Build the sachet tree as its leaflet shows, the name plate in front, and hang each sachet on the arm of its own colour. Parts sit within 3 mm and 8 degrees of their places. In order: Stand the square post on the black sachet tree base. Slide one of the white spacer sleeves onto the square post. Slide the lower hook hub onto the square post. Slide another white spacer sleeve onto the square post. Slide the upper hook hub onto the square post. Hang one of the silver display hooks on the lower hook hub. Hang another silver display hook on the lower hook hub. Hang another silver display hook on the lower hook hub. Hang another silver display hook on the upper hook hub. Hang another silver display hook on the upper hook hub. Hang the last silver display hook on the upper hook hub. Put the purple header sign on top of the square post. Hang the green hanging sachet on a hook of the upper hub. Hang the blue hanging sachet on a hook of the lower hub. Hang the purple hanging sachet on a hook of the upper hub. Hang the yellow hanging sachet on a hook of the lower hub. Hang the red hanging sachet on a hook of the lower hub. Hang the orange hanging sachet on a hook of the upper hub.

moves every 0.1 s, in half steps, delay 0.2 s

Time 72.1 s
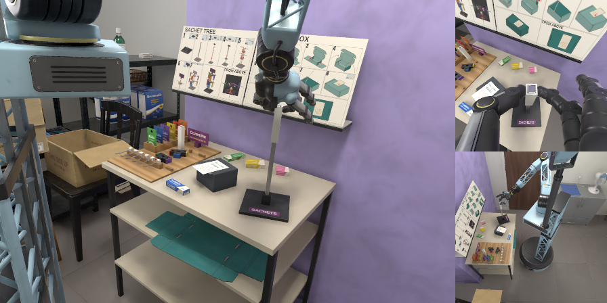C522 R542554471522564574597495475015t500480675i530595676m500519677r470595676e510433333

R498576499
R500576500
R500576500
R500578500
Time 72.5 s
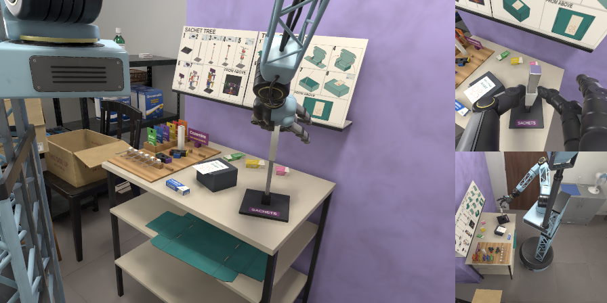C522 R542569471522563574597495476015t500480675i530595676m500519677r470595676e517449332

R500576500
R500576500
R500572500
R500568500
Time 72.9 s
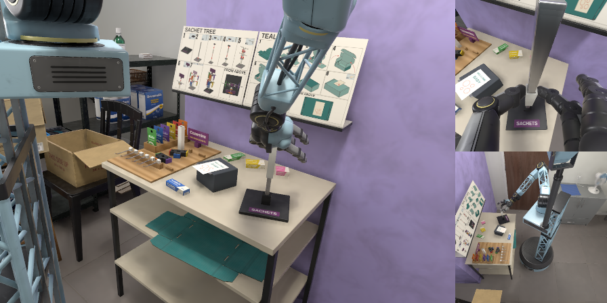C522 R542585471522563574597496475015t500480675i530595676m500519677r470595676e521465331

R500550500
R498534499
R500516500
R500510500
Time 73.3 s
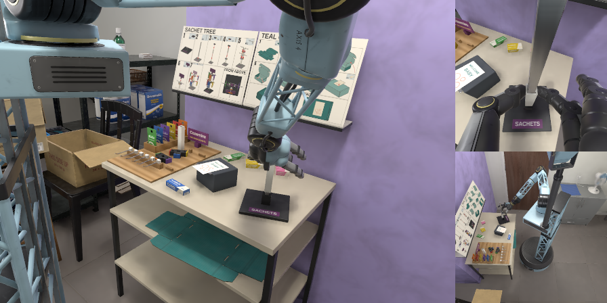C522 R542597471522564574597496476015t500480675i530595676m500519677r470595676e523479331

hold
hold
hold
Rt500510496m500482493
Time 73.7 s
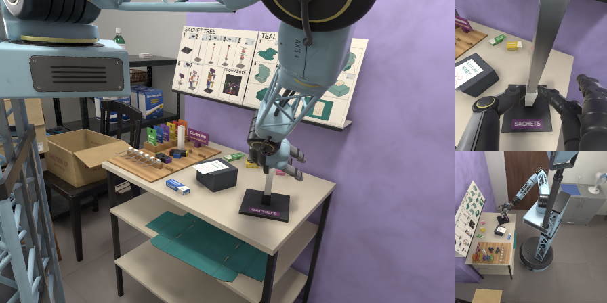C522 R542599471522564574597495475015t500480675i530595676m500519677r470595676e523481331

Rt500501500m500499500
Rt500499500m500501500
hold
Rt500499499m500500499
hold
Rt500495500i500502499m500504500r500502499
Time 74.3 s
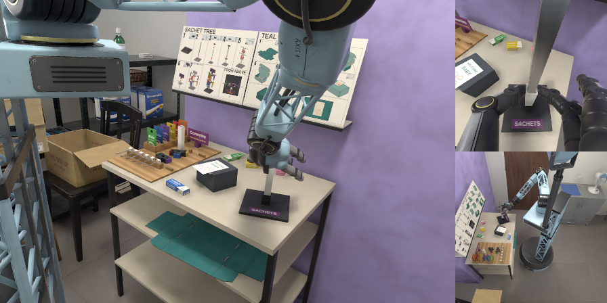C522 R542599471522564574597495475020t500478675i530595676m500521678r470595676e523481331

R499498497t500489500i500515492m500510500r500514492
R497492493t500488501i500517490m500511500r500517491
R496486485t500493501i500516490m500507500r500516490
R491480477i500514490r500514491
R490472472i500513490r500512491
